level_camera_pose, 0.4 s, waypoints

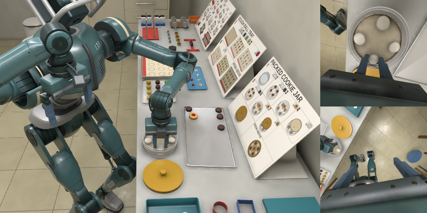R -233 490 630, 0 100 0, -60 0 -80, 110. L 13 779 791, 0 100 1, 100 0 5, 29. Base. Camera 821, 1 60 80, 100 -1 0
R442623407500600500440500420110 L503695448500600501600500505029 B500500500

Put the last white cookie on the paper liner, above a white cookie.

L503696447500600500600500505032
